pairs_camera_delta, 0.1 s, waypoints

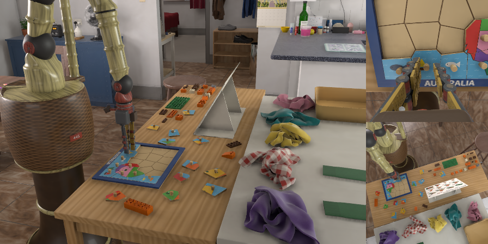R -233 107 1548, 2 92 38, -26 37 -89, 25. Base. Camera 725, -3 -92 -38

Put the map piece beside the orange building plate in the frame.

position x=+1 y=-20 z=-5 rotation rx=-0.3 ry=+0.2 rz=-0.2 | base forward=+0 left=+0 turn_left=+0.0
